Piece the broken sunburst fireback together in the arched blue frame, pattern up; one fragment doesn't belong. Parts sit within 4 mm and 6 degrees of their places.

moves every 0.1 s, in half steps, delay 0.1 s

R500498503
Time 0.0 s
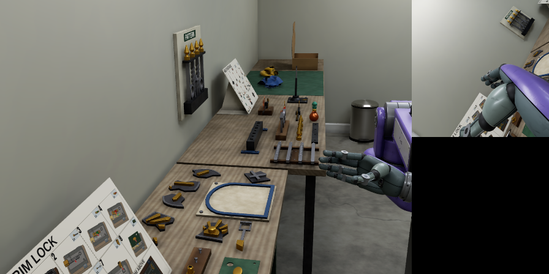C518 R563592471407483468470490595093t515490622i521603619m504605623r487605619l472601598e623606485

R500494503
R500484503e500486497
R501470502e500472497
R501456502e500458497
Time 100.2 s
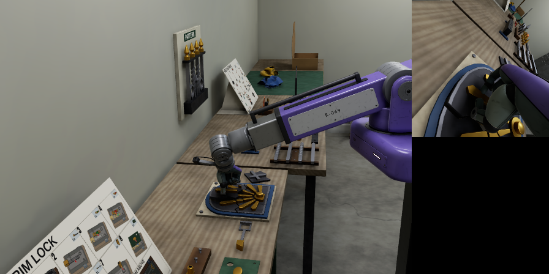C518 R506671609500600494525506597000t518535604i519560604m507532570r492529564l483531556e526611582

R503508500
R501508502
R500506500
R498504501
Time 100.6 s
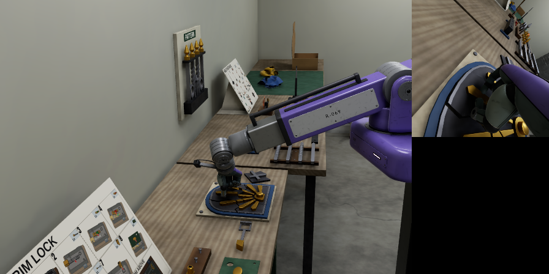C518 R506674609500600494525505597000t518535605i519559603m507532570r492529564l483531556e526613582

hold
R498502501498498501500
R498506501t501513491i502490495
Rt501505497i501496498
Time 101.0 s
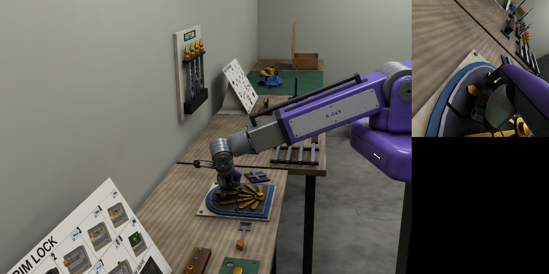C518 R506674609500600494524506597000t518535604i519559603m507532570r492529564l483531556e526613582

Rt500499500i500501500r500499500
Rr500500501
Ri500500499r500500499
Rt500499499r500500499
Rt500497500i499502500r500500499
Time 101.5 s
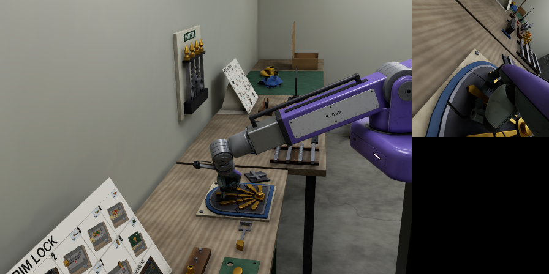C518 R505675609500600494524506597000t518534605i519562604m507532570r493529564l483531557e526614583

R500498500t500493501i499505501m500500504r500500503l500500502
Rt500494500i499505501m500500507r500499505l500500505
Rt500497499m500502510r499501509l500501510
Rt500501499i500501501l500501507
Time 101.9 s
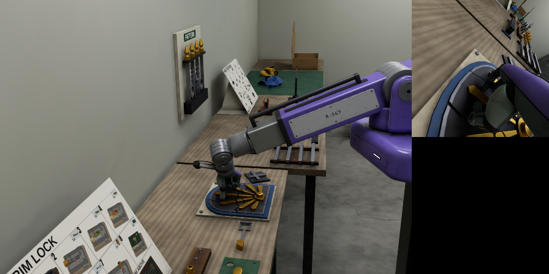C518 R505675609500600494524506597007t518527605i518567604m507533577r492528570l483531561e526614582

Rm500502505r499501505
Rm500501503r500501503l500501502
Rm499501503r500501503l500501502
R501498502m499501503l500501502
Rm500501503r499501502l500501505
Rm500501503
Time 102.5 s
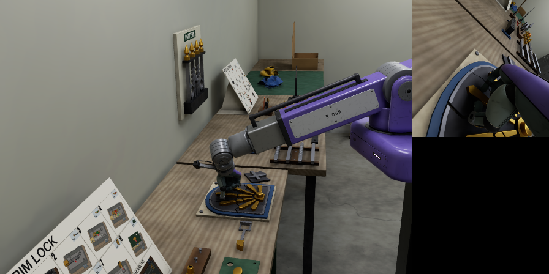C518 R505675609500600494524506597007t518529604i518567605m506535584r491531577l482532569e526613583

Rm500501503r500501501l500500503
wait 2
R500496500
R501492502
R501488502
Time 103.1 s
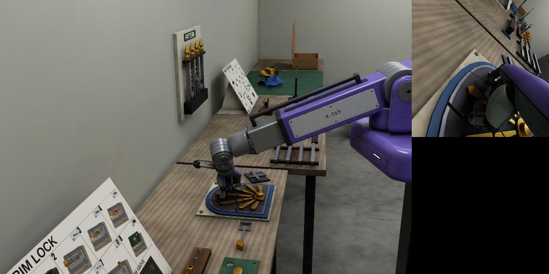C518 R505674609500600494524506597007t518529604i518567605m506536587r492532579l482532570e526613583

R501484502
R500478500
R500470500503500500500
R501448502
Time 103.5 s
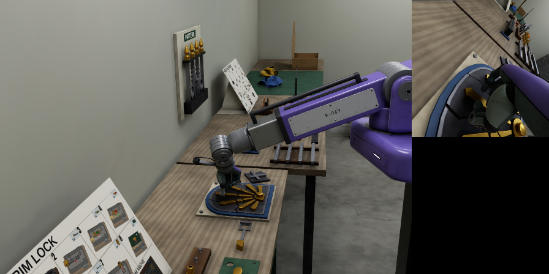C518 R505670609500600494524506597007t518529604i518567605m506536587r492532579l482532570e526610582

R503424500504500499500t500498500i500501500
R502400499506500501500t499494500i499505500
R502390499507500500500t499491502i499508500
R500394500507500500500t499490502i499510500
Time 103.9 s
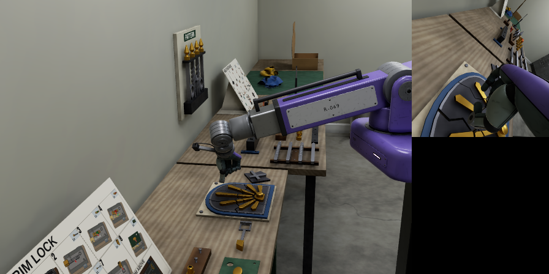C518 R505656609499600497524503597012t517526604i518570605m506536587r492532579l482532570e527601581

R500408500t498489504i498511504
R500434500t498489507i498508507
R500458500i499507507
R501480502i499504505
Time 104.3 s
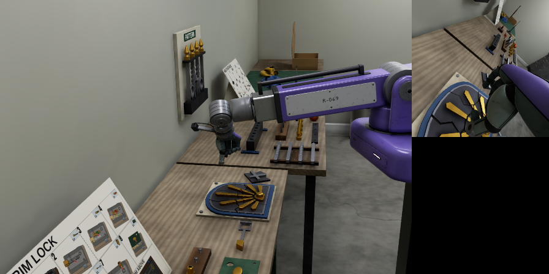C518 R505639609500600500524500597033t515512612i515583612m506536587r492532579l482532570e527586580

Ri500502502
hold
hold
hold
